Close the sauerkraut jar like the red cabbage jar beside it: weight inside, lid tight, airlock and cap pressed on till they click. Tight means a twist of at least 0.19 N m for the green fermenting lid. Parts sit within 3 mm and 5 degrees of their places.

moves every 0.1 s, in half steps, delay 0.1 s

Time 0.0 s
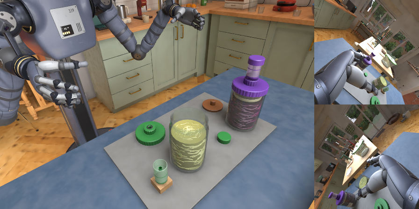C535 R452549351599511511510512401096t515488623i521606624m504606625r487607622l472604602e350600387 L531543457480519404402498520096t515512623i521394624m504394625r487393622l472396602e468597525

hold
B505500502
B518500508
B533501517
B545501523
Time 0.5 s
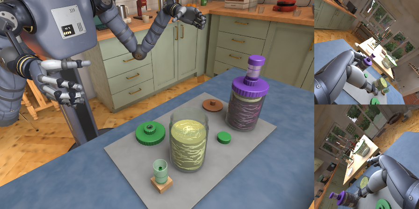C535 R457548350599511513512512401096t515488623i521606624m504606625r487607622l472604602e353600385 L534542457482519404402499519096t515512623i521394624m504394625r487393622l472396602e470597524

R513506496 B551501524
L504502501 B550501522
R498498502 B540501520
R493496503 L493496503 B525500512
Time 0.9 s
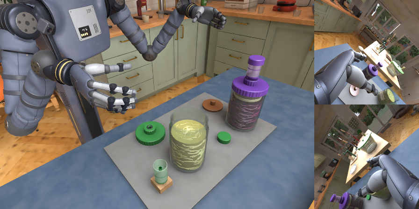C535 R486549343597512520519512403096t515488623i521606624m504606625r487607622l472604602e378600373 L555544456488519403401498511096t515512623i521394624m504394625r487393622l472396602e485597519

hold
hold
hold
hold
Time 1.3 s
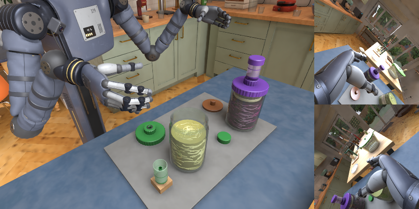C535 R490549343597511521520512403096t515488623i521606624m504606625r487607622l472604602e385600369 L557543456490519402401498510096t515512623i521394624m504394625r487393622l472396602e489597518

hold
hold
hold
hold
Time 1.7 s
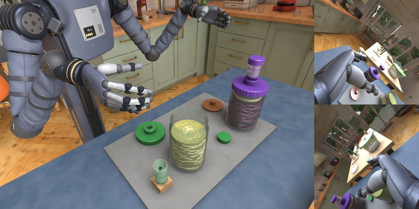C535 R490549343597511521520512403096t515488623i521606624m504606625r487607622l472604602e385600369 L558544456490519402401498510096t515512623i521394624m504394625r487393622l472396602e489597518

hold
hold
hold
Rr500497501
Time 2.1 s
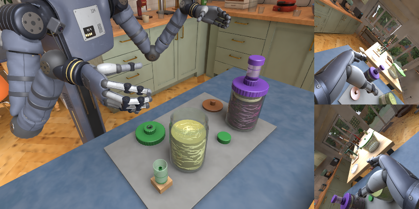C535 R490549343597511521520512403096t515488623i521606624m504606625r487607622l472604602e385600369 L558543456490519402401498510096t515512623i521394624m504394625r487393622l472396602e489597518

Ri501500500m501500500r500476499l501488505
Ri502500500m502500500r501442481l505457504
Ri502500500r502440455l507437480
Rr502462451l505450456
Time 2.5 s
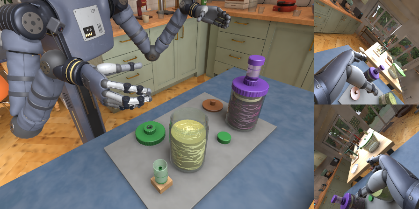C535 R490549343597511521520512403096t515488623i522605624m505606625r488562613l475574609e385600369 L558543456490519402401498510096t515512623i521394624m504394625r487393622l472396602e489597518

Rr501489468l503478458
hold
Rr501500497l500502493
R505504505498498502500t500505501i500491501m500494500r501501495l500501496
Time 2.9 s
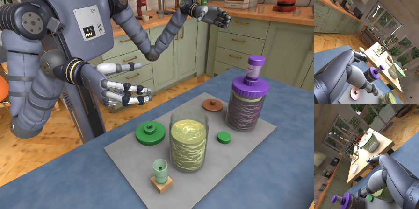C535 R490549343597511521520512403096t515488623i523606624m506606625r489539571l479538563e385600369 L558543456490519402401498510096t515512623i521394624m504394625r487393622l472396602e489597518

R520512519489492505500t500512501i500485501m500488500
R535522535480484511500t500512501i501486500m500488500
R551534552471476516500t500513500i501489500m500488500
R562542561465472519500t500512500i500488500m500488500
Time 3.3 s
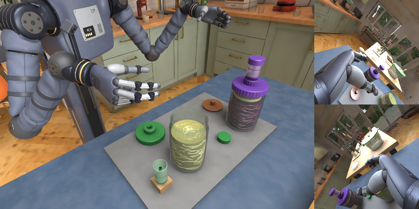C535 R496553349594519528528503404078t515500624i524590625m506594625r490540566l478539560e385599367 L558543456490519402401498510096t515512623i521394624m504394625r487393622l472396602e489597518

R565542566463470521500t500513500i500488500m500488500
R567542568460468523500t500511500i500495500m501489500e539474451
R567544568460468523500t500504500i500497500m501495500e551472453
R569544568460468523500t500503500m500496500e562474462
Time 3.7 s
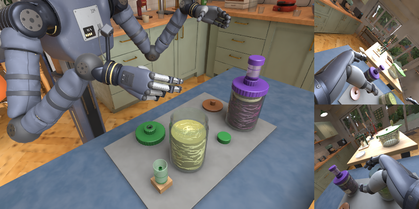C535 R510563364581543539550483415050t515514624i524579625m506580625r490540566l478539560e392595359 L558543456490519402401498510096t515512623i521394624m504394625r487393622l472396602e489597518

R569544570462468523500t500504500i500496500m500497500l500500499
R569544572462468523500t500499500i500499500m500499500
R569544572460468523500t500501500
R571542573460466523500
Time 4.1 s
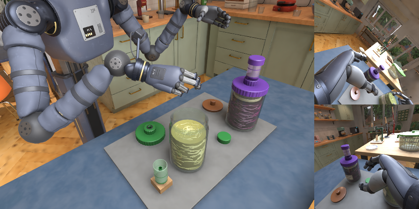C535 R524574379562567540572472436046t515516624i524576625m506577625r490540566l478539559e407590353 L558543456490519402401498510096t515512623i521394624m504394625r487393622l472396602e489597518

R571542573460466523500
R570544575461468521500m500499500
R568546574463468521500
R568548574462468523500
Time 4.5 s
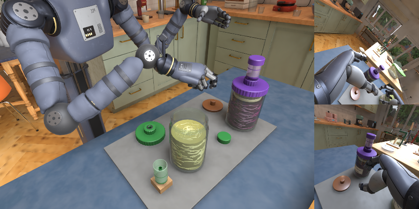C535 R538585394541586530589470465046t515516624i524577625m507578625r490540566l478539559e428584355 L558543456490519402401498510096t515512623i521394624m504394625r487393622l472396602e489597518

R567550572460468523500e598456538
R563554569463470521500e589456545
R552556558467474518500
R538556544474478514500
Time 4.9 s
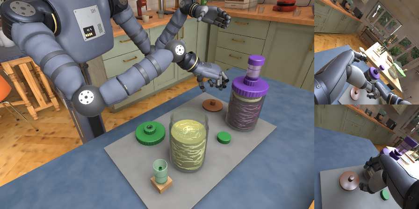C535 R551597408520597510598480494046t515516624i524577625m506577625r490540566l478539559e448575363 L558543456490519402401498510096t515512623i521394624m504394625r487393622l472396602e489597518

R519550525482486510500
R505538509491492505500
R500520500
hold
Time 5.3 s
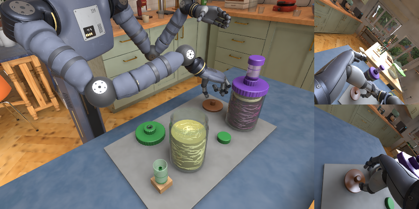C535 R555607412513599500599487506046t515516624i524577625m506577625r490540566l478539559e455572370 L558543456490519402401498510096t515512623i521394624m504394625r487393622l472396602e489597518

hold
R500520502t500501500i500498500m500498500
R500540502t500505500i500495500m500495500
R498542502i500495500m500495500
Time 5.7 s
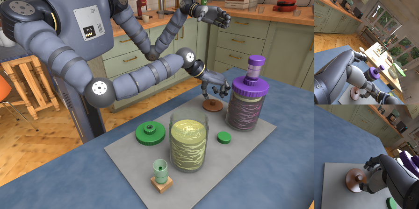C535 R555610413513599501599487505044t515517624i524576625m506576625r490540566l478539559e455573370 L558543456490519402401498510096t515512623i521394624m504394625r487393622l472396602e489597518

R500530500t500505500i500495500m500495500
R500518500t500504500i500495500m500495500
Rt500504500i500495500m500495500
Rt500504500i500495500m500495500
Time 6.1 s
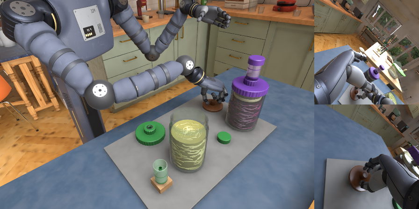C535 R555616413514599501599486505032t515523624i524569625m506569625r490540566l478539559e454576372 L558543456490519402401498510096t515512623i521394624m504394625r487393622l472396602e489597518

Rt500504500i500495500m500495500
Rt500505500i500495500m500495500
Rt500505500i500495500m500495500
Rt499505500i500495500m500495500
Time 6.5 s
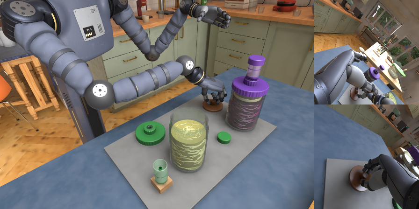C535 R555616413514599501599486505020t516528625i524563625m506563625r490540566l478539559e454576372 L558543456490519402401498510096t515512623i521394624m504394625r487393622l472396602e489597518

Rt499500500i500494500m500495500
Ri500499500m500495500
Rt500504499i499497499m500499499
Rt501512497i499496498m500498498r500500499l501500499
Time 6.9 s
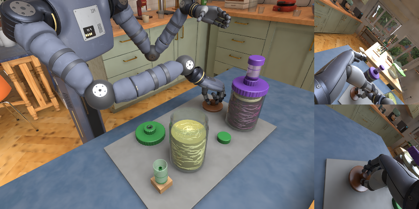C535 R555616413514599501599486505017t515527625i524560626m506558626r490540566l478539559e454576372 L558543456490519402401498510096t515512623i521394624m504394625r487393622l472396602e489597518

R498496500t502517496i499494498m499496498r500500497l501501497
R496474497t501513497i499495498m499496498
R495446491500502500500i499494498r500500497l501500497
R488424474500508498500t501512497i499493498m500495498r500500497l500500498e501476468
R476414458500514500500i499492498l500500498
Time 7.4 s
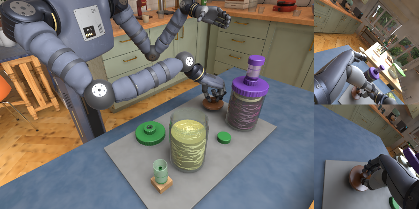C535 R554610412514599501599486505014t515530625i524561626m506559625r490540563l479540556e454574370 L558543456490519402401498510096t515512623i521394624m504394625r487393622l472396602e489597518

R469410445500516500500t502514496m500494498r500500497l500500498
R466414441500516500500t502515495i498491497m500494497r500500497l500501498
R465418436500516500500l500501498
R463420434500516502500m500494497r499501498l500501498
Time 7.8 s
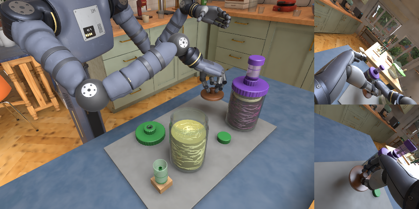C535 R548592401514599499599486494014t515531624i524560626m506558625r491540559l479540554e452569361 L558543456490519402401498510096t515512623i521394624m504394625r487393622l472396602e489597518

R461424430500516502500i498492497
R460430426500516500500e476468452
R459436421500518500500r500501499l500501499
R455444417500518502500
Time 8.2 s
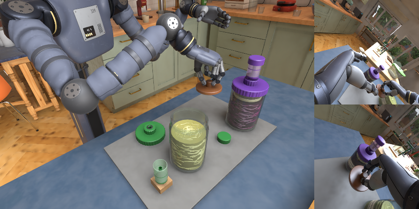C535 R540576386514599497597486481014t515530624i524560626m506558625r490541558l478541552e447564351 L558543456490519402401498510096t515512623i521394624m504394625r487393622l472396602e489597518

R452458412500516502500
R450470408500516500500r500501499
R449484406500516500500
R450494408500516500500
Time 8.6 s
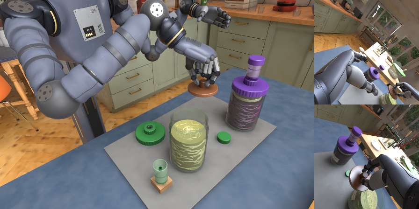C535 R530567367513599496594486469014t515530624i524560626m506558625r490542557l478542551e438560342 L558543456490519402401498510096t515512623i521394624m504394625r487393622l472396602e489597518

R455504417500514500500e436494465
R462512428500512500500
R473520450500510502500
R484524473500506502500
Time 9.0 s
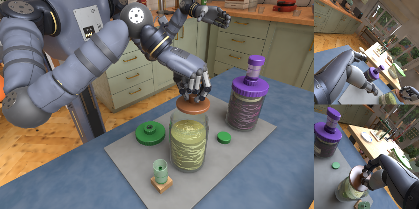C535 R520567348513599494590486459014t515530624i524560626m506558625r490542556l478542551e424559334 L558543456490519402401498510096t515512623i521394624m504394625r487393622l472396602e489597518

R493516489
hold
hold
hold
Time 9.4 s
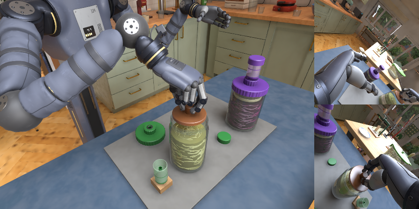C535 R518571344512599494589486457014t515530624i524560626m506558625r490542556l478542551e421560333 L558543456490519402401498510096t515512623i521394624m504394625r487393622l472396602e489597518

hold
R502510502502500500500
R501524504504500499500
R500532502
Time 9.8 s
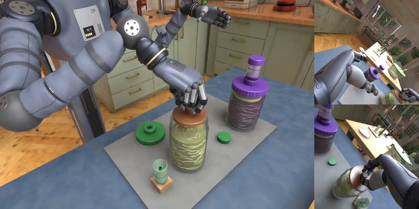C535 R518573345512599495589487457014t515530624i524560626m506558625r490542556l478542551e421561334 L558543456490519402401498510096t515512623i521394624m504394625r487393622l472396602e489597518

R500534500
R500534500
R500534502
R498530500
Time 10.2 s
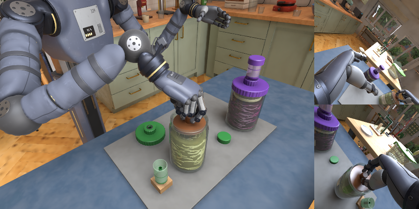C535 R518580345513599496589487457014t515530624i524560626m506558625r490542556l478542551e419564335 L558543456490519402401498510096t515512623i521394624m504394625r487393622l472396602e489597518

R498526500
R500514500
hold
hold
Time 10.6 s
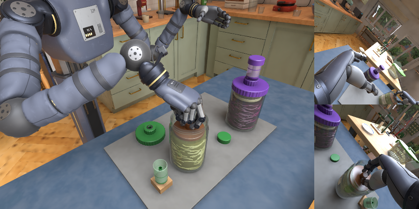C535 R518585345513599496589487457014t515530624i524560626m506558625r490542556l478542551e417566335 L558543456490519402401498510096t515512623i521394624m504394625r487393622l472396602e489597518

Rt501508498i499496499m500497499
R500498500t500499500i500499500m500499500
Rt500498500i500501500m500501500
R500492500t500498500i500503500m500503500
R498474502t500497500i500504500m500504500
R498454502t500495500i500507500m500508500r500499502l500499501
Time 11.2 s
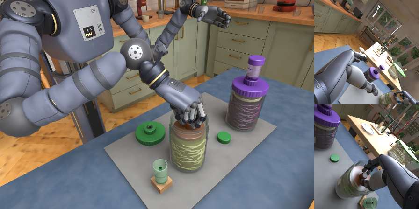C535 R518583345513599496589487457019t515527624i524563626m506561625r490542556l478542551e417566335 L558543456490519402401498510096t515512623i521394624m504394625r487393622l472396602e489597518

R500440500t500497500i500505500r500497503l501497503
R500440500t501500500r500499506l500499504
R500462500t500501500r500499504l500499503
R500486500t500501500r500499503l500501504
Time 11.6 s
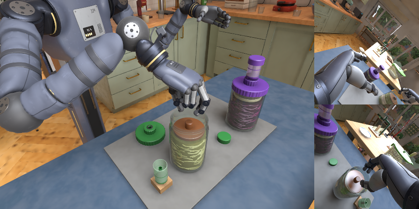C535 R518572345513599496589486457028t515525624i524568626m506568625r490540561l478540554e421562334 L558543456490519402401498510096t515512623i521394624m504394625r487393622l472396602e489597518

Rr500500502l501499504
Rr500500502l501499504
R498498502t500497500i500504500m500504500r500500502
R493484507502496502500t500488500i500512500m500512500r500500502l500500501
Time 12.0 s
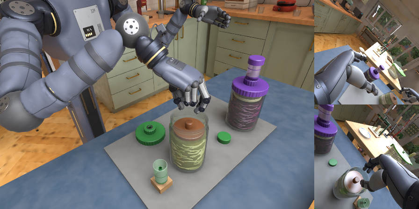C535 R518571345513599496589487457028t515525624i524568626m506568625r490540564l479539559e421561334 L558543456490519402401498510096t515512623i521394624m504394625r487393622l472396602e489597518

R484472516502490502500t500481500i500519500m500520500
R467474534500478502500t500484500r500501501
R451488550499466504500
R441510558501458506500e450498485
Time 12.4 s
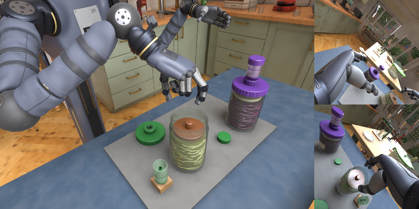C535 R513566350511599497594488468064t515507625i524587626m506587625r490540565l479539559e420559333 L558543456490519402401498510096t515512623i521394624m504394625r487393622l472396602e489597518

R439530558501456506500
R444550555501454506500
R450564552501452506500
R455574546499454506500
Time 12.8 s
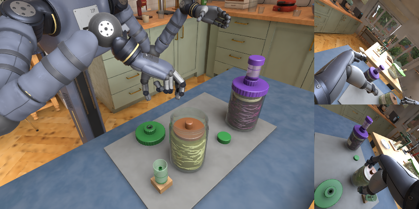C535 R500574363507600500600493501068t515505625i524588626m506588625r490540566l479539559e408560330 L558543456490519402401498510096t515512623i521394624m504394625r487393622l472396602e489597518

R460578541499454506500
R465580535499454506500
R469582532499456506500
R476576525497460506500
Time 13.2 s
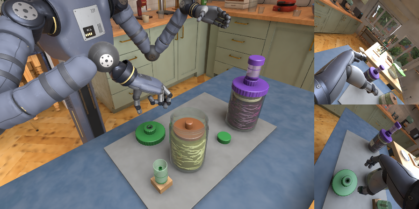C535 R492591371503600501594497535068t515505625i524588626m506588625r490540566l479539559e399564331 L558543456490519402401498510096t515512623i521394624m504394625r487393622l472396602e489597518

R484566516497468504500
R493552509500480502500
R497540504500490500500
R498522500
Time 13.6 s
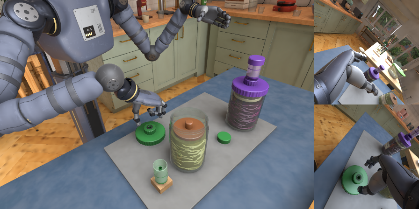C535 R489604375500600500585500553068t515505625i524588626m506588625r490540566l479539559e396567333 L558543456490519402401498510096t515512623i521394624m504394625r487393622l472396602e489597518

R500506500
hold
hold
R500518500t500504500i500498500m500496500
R500536500t500505500i500497500m500495500
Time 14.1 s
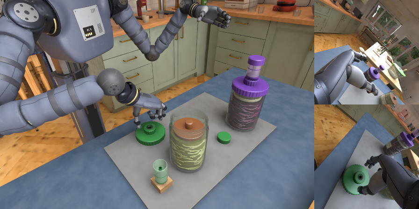C535 R489606375500600500584500554068t515505625i524588626m506588625r490540566l479539559e396568333 L558543456490519402401498510096t515512623i521394624m504394625r487393622l472396602e489597518

R498538502m500495500
R500528500t500504500i500497500m500495500
R500516500t500504500i500497500m500495500
R500506500t500504500i500496500m500495500
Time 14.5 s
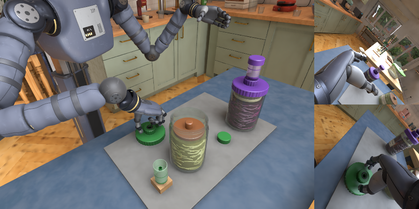C535 R489613375500600500584500554058t515510625i524585626m506583625r490540566l479539559e395570335 L558543456490519402401498510096t515512623i521394624m504394625r487393622l472396602e489597518

Rt500504500i500496500m500495500
Rt500504500i500496500m500495500
Rt500504500i500495500m500495500
Rt500504500i500494500m500495500
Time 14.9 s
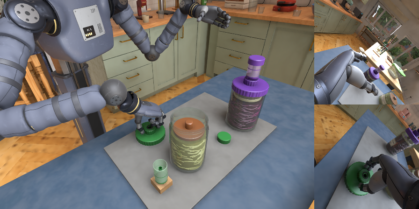C535 R489614375500600500584500554048t515515625i524580626m506576625r490540566l479539559e394570335 L558543456490519402401498510096t515512623i521394624m504394625r487393622l472396602e489597518

Rt500504500i500494500m500495500
Rt500504500i500494500m500495500
Rt500499500i500493500m500499500
Rt500499500i500496500
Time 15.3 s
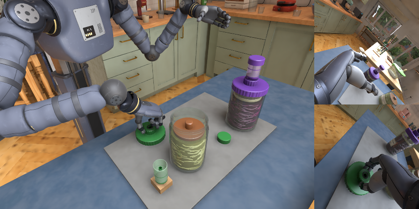C535 R489614375500600500584500554039t515518625i524573626m506571626r490540566l479539559e394570335 L558543456490519402401498510096t515512623i521394624m504394625r487393622l472396602e489597518

Rt501516497i499493498m500493498r500500499l500500499
R500496500t502530492i498489496m499487495r500500497l501500497
R500476500500498500500t502522495i499492498m500491497
R500450500500496500500t502523494i499490497m500490496r500500497l501501497
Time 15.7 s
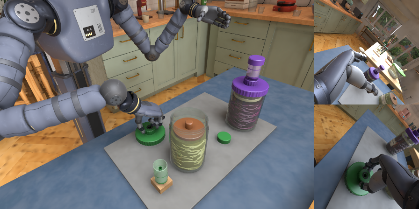C535 R489614375500600500584500554035t515520624i524570625m506570625r490540564l479539558e394570335 L558543456490519402401498510096t515512623i521394624m504394625r487393622l472396602e489597518

R502430498500486500500t502526493i498487497m500487495r500500497l501500497
R507418495500474500500t502527492m499486495l500500498
R509408491500466502500t503531490i498485496m499485494r500500497l500500498
R509402491500462502500t504535488i498483495m499483493l500500498
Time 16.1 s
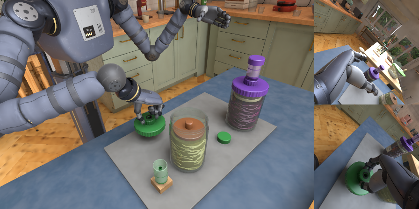C535 R489600374501600500578500562035t515520624i524571625m506570625r491540561l479539555e398566332 L558543456490519402401498510096t515512623i521394624m504394625r487393622l472396602e489597518

R512400490500460500500t504538486i498480494m500481492r500501497l500501498
R516402484500460500500l500501498
R526408475502460500500
R538418463502460500500i497481494r499501499l500501499
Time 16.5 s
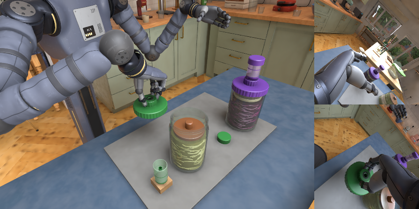C535 R492579371500600499557500582034t515521624i525570625m506570625r491541558l479540552e410558330 L558543456490519402401498510096t515512623i521394624m504394625r487393622l472396602e489597518

R551438451500460500500
R563458440498460500500
R570480433498460502500r500501499l500501499
R570496433500462502500e590444533
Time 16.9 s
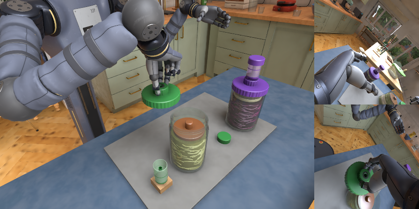C535 R503565361501600500530500596034t515521624i525570625m506570625r490542557l478541551e428550332 L558543456490519402401498510096t515512623i521394624m504394625r487393622l472396602e489597518

R563506438500466500500e580436534
R552512447498472498500e572442536
R533522464498480498500
R517528480498488500500
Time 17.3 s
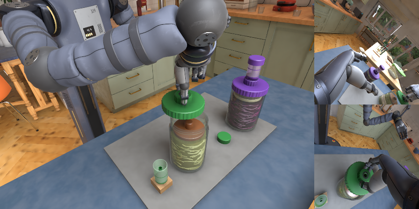C535 R516565348500600501504499600034t515521624i525570625m506570625r490542556l478542551e447538340 L558543456490519402401498510096t515512623i521394624m504394625r487393622l472396602e489598518

R507520491t503534488i497483495m499482493r500501500
Rt502527492i497487496m499486495
R500502498498500500500
R498500500498500500500
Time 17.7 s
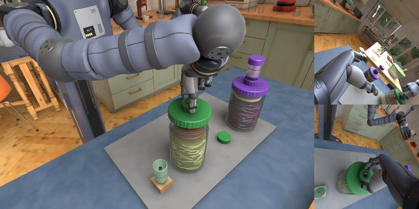C535 R519569345500600501498499600034t515521624i524570625m506570625r490543556l478542551e451536344 L558543456490519402401498510096t515512623i521394624m504394625r487393622l472396602e489598518

hold
R500500500
hold
R500502500
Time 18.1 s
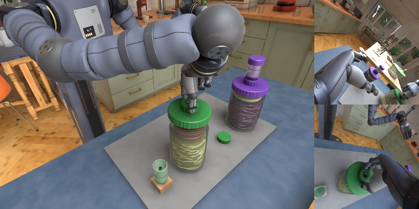C535 R519569345500600500498500600034t515521624i523571625m506570625r490543556l478542551e451536343 L558543456490519402401498510096t515512623i521394624m504394625r487393622l472396602e489598518

R500508498
R500514498
R500518498
R500518500
